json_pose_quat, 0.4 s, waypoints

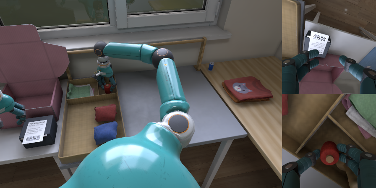R 587 -284 48, 0 -1 -100, 96 27 -1, 31, tips 0 -25 145, 12 24 146, -12 24 147. L 454 174 226, 34 0 -94, 24 97 9, 42, tips 0 30 145, 12 -29 146, -12 -29 147. Base. Camera -166 115 721, 58 -49 -65, -65 -76 0
{"right": {"position": [0.587, -0.284, 0.048], "rotation": [0.003, 0.603, 0.798, -0.007], "gripper": 0.031, "thumb": [0.000, -0.025, 0.145], "index": [0.012, 0.024, 0.146], "middle": [-0.012, 0.024, 0.147]}, "left": {"position": [0.454, 0.174, 0.226], "rotation": [0.171, 0.126, 0.977, 0.024], "gripper": 0.042, "thumb": [0.000, 0.030, 0.145], "index": [0.012, -0.029, 0.146], "middle": [-0.012, -0.029, 0.147]}, "base": [0.000, 0.000, 0.000]}

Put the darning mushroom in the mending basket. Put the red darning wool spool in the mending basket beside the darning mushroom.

{"right": {"position": [0.586, -0.284, 0.041], "gripper": 0.017, "thumb": [0.000, -0.014, 0.142], "index": [0.012, 0.016, 0.144], "middle": [-0.012, 0.015, 0.144]}, "left": {"position": [0.454, 0.175, 0.227], "rotation": [0.174, 0.123, 0.977, 0.020], "middle": [-0.012, -0.029, 0.146]}, "base": [0.000, 0.000, 0.001]}
